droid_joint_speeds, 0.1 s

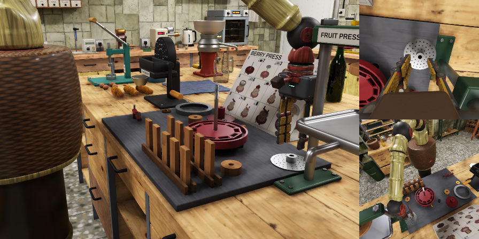R joints 42 68 14 46 0 52 -42, 616 -535 909, 0 0 -100, 0 -100 0, 44. Torso joints 403. Base. Camera -98 -1048 1234, 53 79 -31, 83 -56 0

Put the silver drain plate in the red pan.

[0.00, 0.14, -0.03, -0.10, 0.00, 0.00, 0.00, 0.67, 0.000, 0.000, 0.000, 0.00]
